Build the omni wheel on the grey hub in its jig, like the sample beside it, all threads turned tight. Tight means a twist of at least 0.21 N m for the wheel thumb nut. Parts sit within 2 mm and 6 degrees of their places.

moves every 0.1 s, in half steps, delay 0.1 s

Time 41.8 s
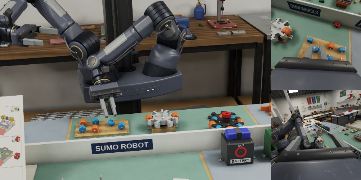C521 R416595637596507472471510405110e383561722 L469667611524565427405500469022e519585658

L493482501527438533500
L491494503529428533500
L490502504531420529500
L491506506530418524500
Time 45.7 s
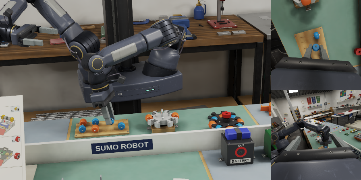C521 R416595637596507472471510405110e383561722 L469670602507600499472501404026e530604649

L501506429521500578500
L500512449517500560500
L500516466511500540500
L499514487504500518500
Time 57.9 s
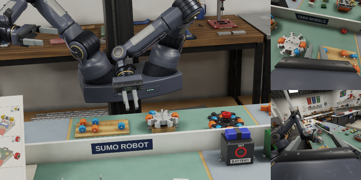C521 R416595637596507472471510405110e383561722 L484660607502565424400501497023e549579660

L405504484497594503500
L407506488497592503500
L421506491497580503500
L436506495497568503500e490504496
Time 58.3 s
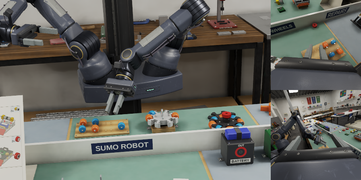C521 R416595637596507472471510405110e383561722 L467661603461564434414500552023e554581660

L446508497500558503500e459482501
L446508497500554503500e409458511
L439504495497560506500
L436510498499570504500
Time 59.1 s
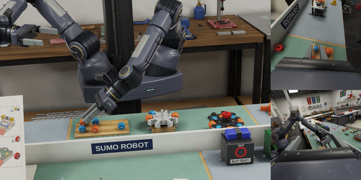C521 R416595637596507472471510405110e383561722 L443667601423561485481500598023e527582658

hold
L501500501501500501500
L501498501
hold
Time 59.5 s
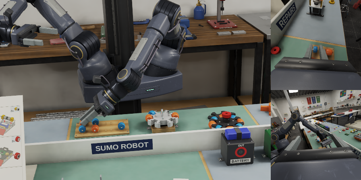C521 R416595637596507472471510405110e383561722 L442668601422561486482500598023e526583657

hold
L499502501499502501500
L497510500
L496516499500502500500
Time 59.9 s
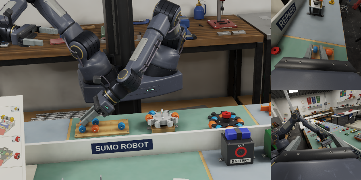C521 R416595637596507472471510405110e383561722 L442668601422561486483500598023e527583657

L494512500500502500495
L497508503
L500504503
hold
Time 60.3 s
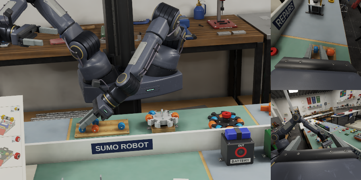C521 R416595637596507472471510405110e383561722 L441671601422561487484500599021e526586656

L500500503500500500495
hold
L500498503499500499495
hold
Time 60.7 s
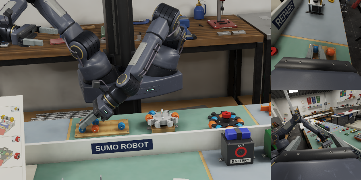C521 R416595637596507472471510405110e383561722 L441671601422561487484500599015e525586656

L501498501500500500495
hold
hold
hold
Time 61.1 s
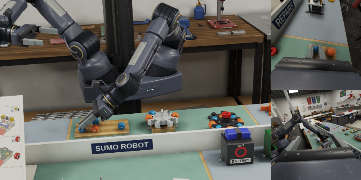C521 R416595637596507472471510405110e383561722 L441671601422562487484500599015e525586656

L500490503
L504478501500498500500
L520458500500488500500
L540444497500472500500
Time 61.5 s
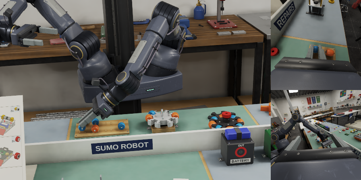C521 R416595637596507472471510405110e383561722 L442667601423562485481500598015e526582658

L567444491500446500500
L593452487500424500500
L606470491501418499500e623488517
L606480494501422496500e607508509
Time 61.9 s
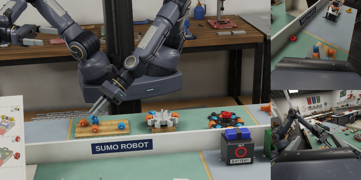C521 R416595637596507472471510405110e383561722 L459658599438562452439499579015e545573664

L603480488500422497500e565504512
L615484491501414499500e527488516
L627488493501406499500
L633492495501402499500
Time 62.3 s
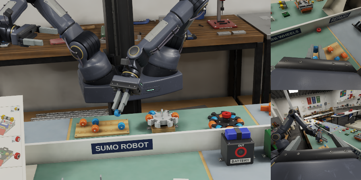C521 R416595637596507472471510405110e383561722 L482655596476563426405499530015e554572667

L636496498501402499500
L636502501501400499500
L631506505501402499500
L624514509501402499500
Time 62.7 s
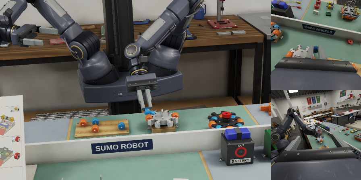C521 R416595637596507472471510405110e383561722 L506655596522564427404499470015e551570667

L606518511501416499500
L575524508501442499500
L548524506500466500500
L523518503
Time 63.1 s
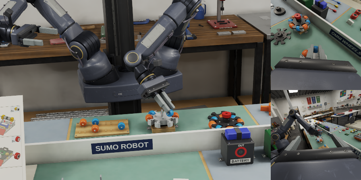C521 R416595637596507472471510405110e383561722 L526660598556565449432500426015e546575662

L507510501500496500500
hold
hold
L501500501
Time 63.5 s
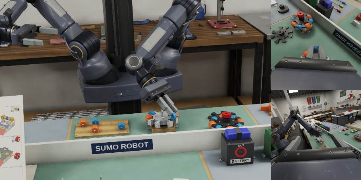C521 R416595637596507472471510405110e383561722 L527661598557565450434500425015e546576662

hold
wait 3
L500502503
L500504503
hold
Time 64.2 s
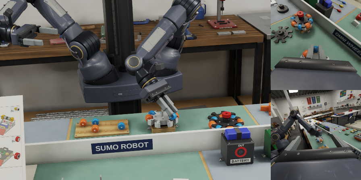C521 R416595637596507472471510405110e383561722 L527662598557565450434500425015e545576661

L501502501
L501502501
L501504501
L501506504
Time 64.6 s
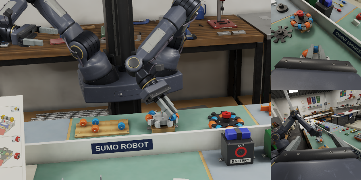C521 R416595637596507472471510405110e383561722 L527663598557565450434500425015e545577661

L501510504
L501512504
L501510501
L501508501
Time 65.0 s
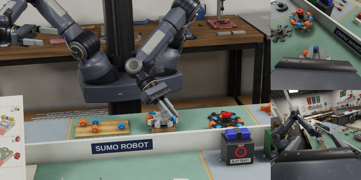C521 R416595637596507472471510405110e383561722 L527665598557565450434500425015e545578660

hold
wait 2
L500498503499500501510
L500498503499500501505
hold
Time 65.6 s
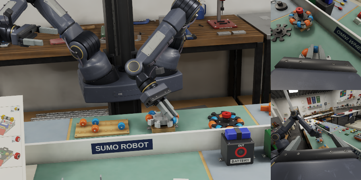C521 R416595637596507472471510405110e383561722 L527666598557565449434500425015e545578660

hold
L501492501
L501480501
L490468504500510500500
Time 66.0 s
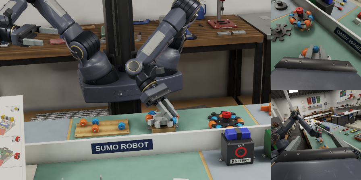C521 R416595637596507472471510405110e383561722 L526665598557565449434500425020e545577661

L466464505500532500500
L438466508500558500503e525468528
L416474509499580499500
L407486513499592499500
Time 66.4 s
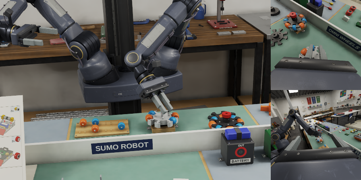C521 R416595637596507472471510405110e383561722 L517658599540565436415500447020e549571666

L397492518500598500500
L394498520500598500500
L391500523499600501500
L392504527499600501500
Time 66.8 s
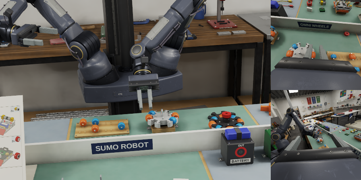C521 R416595637596507472471510405110e383561722 L499657601498564424400501503023e555569670

L394506532499598501500
L394510532501598501500
L394514535501600501500
L399518535500596503500
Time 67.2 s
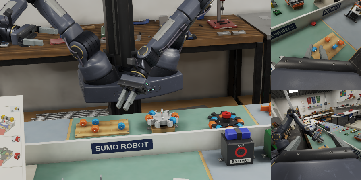C521 R416595637596507472471510405110e383561722 L474659608444565448432500573023e558571668

L405526535499594501500
L425532529499576501500
L448534521500546500500
L472526511501518501500
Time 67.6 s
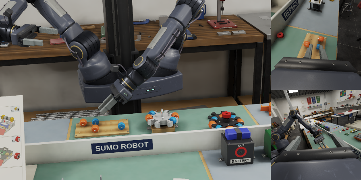C521 R416595637596507472471510405110e383561722 L456665614424564488485501599023e546579660

L489512506
L497504503
L501500501500500500500
L501498501
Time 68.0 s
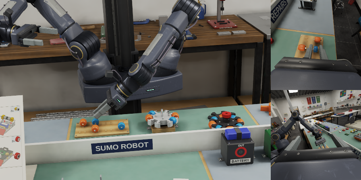C521 R416595637596507472471510405110e383561722 L453668615423564491488500599023e545581659

hold
hold
L497506503500502500500
L493512501
L493516501
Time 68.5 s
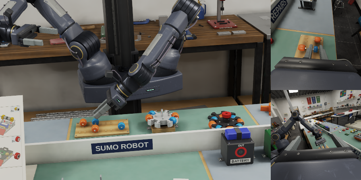C521 R416595637596507472471510405110e383561722 L453668615423564492490500599023e544582658

L494512500499500501495
L499508501
L500504503
hold
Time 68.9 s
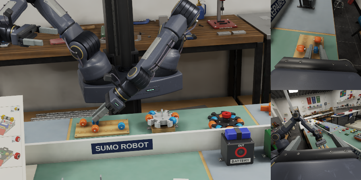C521 R416595637596507472471510405110e383561722 L452671615423563492490500599022e544584657

L500500503500500500495
hold
L501498501500500500495
hold
L501498501500500500495
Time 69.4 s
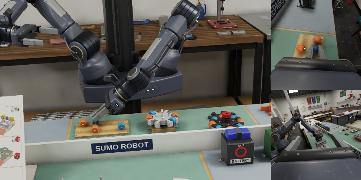C521 R416595637596507472471510405110e383561722 L451671615423563492490500599015e544584657

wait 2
L501490501
L506480503
L525470503499494499500
L551466503499486499500
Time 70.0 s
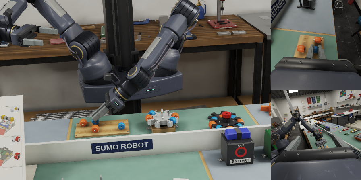C521 R416595637596507472471510405110e383561722 L452669615423564492490500599015e545581659

L585462501500474500500
L610462501501466499500
L626466502500462497500
L632468502500462497500
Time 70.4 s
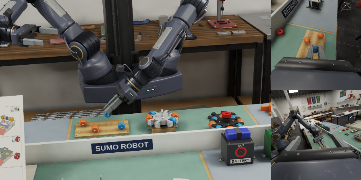C521 R416595637596507472471510405110e383561722 L470662614427564477470500595015e560571669

L632474502501462499500
L630478501503462497500
L634482502503460497500
L629488502501462499500
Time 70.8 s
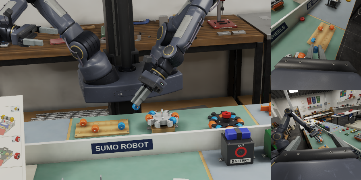C521 R416595637596507472471510405110e383561722 L497656615437566459445500584015e574564685

L619500504501464499500
L600510502501468499500
L565518503501480499500
L535524502500490500500
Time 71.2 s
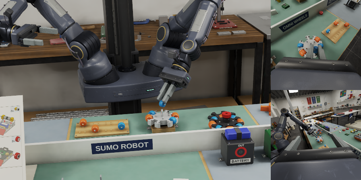C521 R416595637596507472471510405110e383561722 L520657615449567446427500568015e583565694

L516522502
L504514501
L500504503
hold
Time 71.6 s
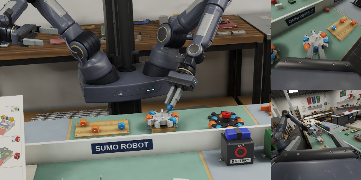C521 R416595637596507472471510405110e383561722 L523661615451567444425500566015e587569693

hold
L501502501
L501504501
L501504501
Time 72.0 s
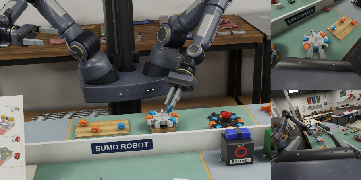C521 R416595637596507472471510405110e383561722 L523662615451567445425500566015e587569693

L500504503
hold
L500502503
L501504501
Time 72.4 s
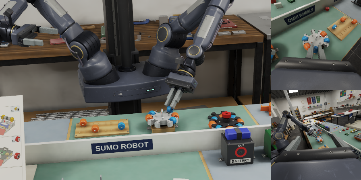C521 R416595637596507472471510405110e383561722 L523662615451567444425500566015e588570692

L501508501
L500508503
L500510503
L500510503
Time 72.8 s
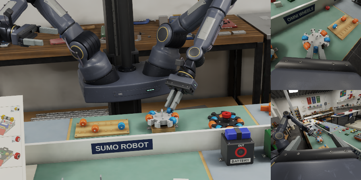C521 R416595637596507472471510405110e383561722 L523664615451567445425500566015e590573692

L501508501
hold
hold
hold
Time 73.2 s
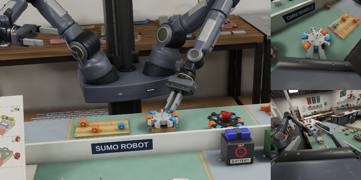C521 R416595637596507472471510405110e383561722 L523666615451567444425500566015e591574691

L500498503500500500510
L500498503500500500505
hold
hold
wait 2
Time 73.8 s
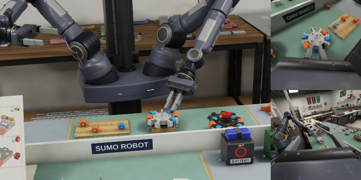C521 R416595637596507472471510405110e383561722 L523666615451567445425500566020e591574691

L501494501
L501482501
L494468500499504499500
L473456496501514496500
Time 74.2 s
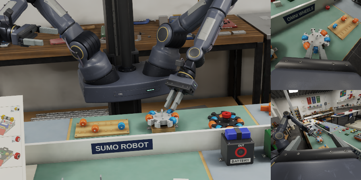C521 R416595637596507472471510405110e383561722 L523663615451567445425500566020e590572692

L444452488504528496503e405436481
L405464475507548493500e396462451
L380488469509564489500
L367510468507572485500
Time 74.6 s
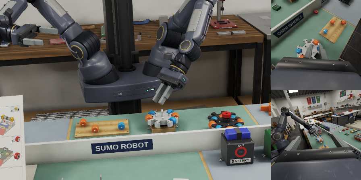C521 R416595637596507472471510405110e383561722 L506656610440572465449500586023e567562683

L370524471506570486500
L387538476503558489500
L412544482500544492500
L442540490499526496500
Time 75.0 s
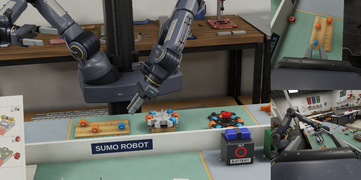C521 R416595637596507472471510405110e383561722 L482663604438578494490500599023e549572665

L468532496499510499500
L487518498
hold
hold
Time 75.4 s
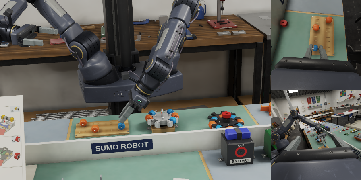C521 R416595637596507472471510405110e383561723 L478668603438579496494500600023e545576662

L496506501
L492512500
L490516501
L496512501500498500495
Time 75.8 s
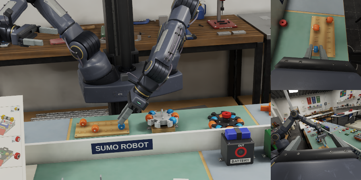C521 R416595637596507472471510405110e383561722 L476670603438579496494500600023e544578660

L499508501
L500504503
hold
hold
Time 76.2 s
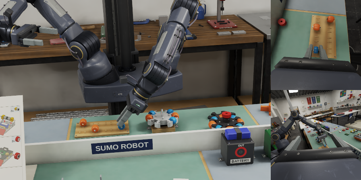C521 R416595637596507472471510405110e383561722 L476672603438579496493500600018e544578660

L501498501500500500495
hold
L501498501500500500495
hold
L501498501500500500495
hold
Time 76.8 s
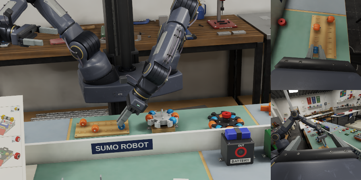C521 R416595637596507472471510405110e383561722 L476672603439579496493500600015e544578660

hold
L501490504
L506478503499498501500
L524462499499484504500
L548452492499464510500
